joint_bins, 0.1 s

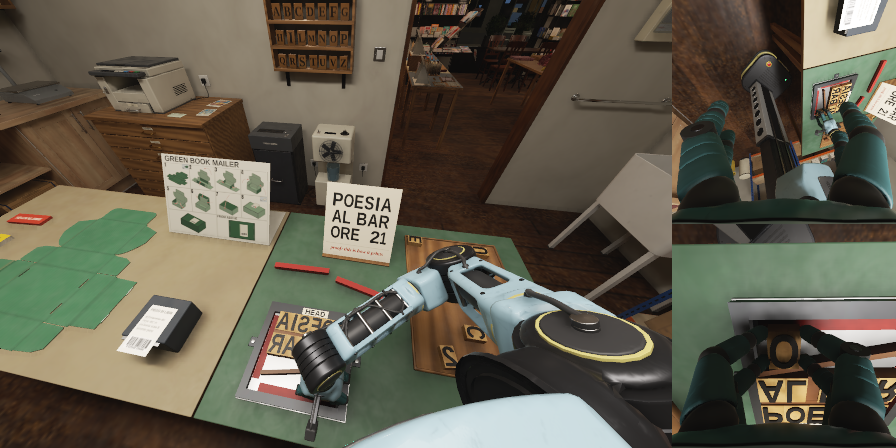R joints 48 32 -97 128 45 -90 43, 232 -53 31, 0 0 -100, 57 82 0, 31, tips 18 -23 130, 19 23 131, -19 23 131, -19 -24 131. L joints 94 119 -71 117 -57 110 -36, 245 434 349, 0 -39 -92, 72 -64 27, 112, tips 19 66 131, 19 -66 131, -19 -66 131, -19 66 131. Torso joints 800. Base. Camera 126 -32 654, 65 -30 -70, -42 -91 0

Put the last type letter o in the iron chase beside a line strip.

128 129 128 128 129 129 127 37 128 128 128 128 128 128 128 128 128 128 128 128 128 128 128 128 128 128 128 255 128 128 128 128 128 128 128 128 128 128 128 128 128 128 128 128
